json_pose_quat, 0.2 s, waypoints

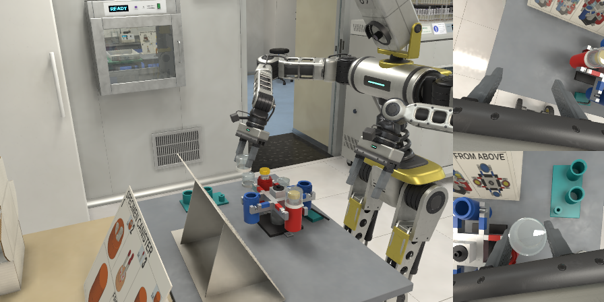R 513 -153 178, 41 9 -91, 23 -97 0, 50. L 363 262 233, 42 2 -91, 6 -100 0, 80. Base. Camera 1055 1025 722, -35 -86 -36, -92 39 -3
{"right": {"position": [0.513, -0.153, 0.178], "rotation": [0.023, -0.970, -0.116, -0.214], "gripper": 0.050}, "left": {"position": [0.363, 0.262, 0.233], "rotation": [0.004, -0.976, -0.029, -0.215], "gripper": 0.080}, "base": [0.000, 0.000, 0.000]}

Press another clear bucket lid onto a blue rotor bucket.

{"right": {"position": [0.527, -0.103, 0.178], "rotation": [0.023, -0.969, -0.115, -0.216], "gripper": 0.040}, "left": {"position": [0.364, 0.263, 0.232]}}
